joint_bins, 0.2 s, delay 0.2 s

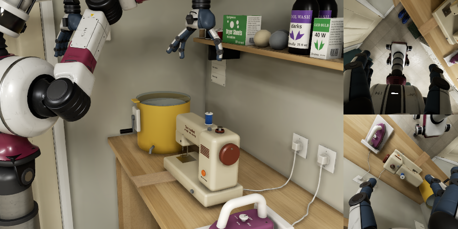R joints 138 -8 -82 78 -136 100 20, 406 -506 1414, 0 0 -100, 1 100 0, 112, tips 0 -67 146, 23 102 129, 0 63 147, -23 102 129. L joints 137 11 84 85 136 97 -16, 389 -14 1398, 0 0 -100, 0 -100 0, 126, tips 0 76 145, 23 -74 147, 0 -74 147, -23 -74 147. Torso joints 334. Camera -707 -878 1561, 88 37 -29, 39 -92 0

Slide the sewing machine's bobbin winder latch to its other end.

119 127 132 138 135 118 130 174 128 131 129 128 128 128 128 122 128 128 128 128 128 128 128 128 128 128 128 255 128 128 128 128 128 128 128 128 128 128 128 128 128
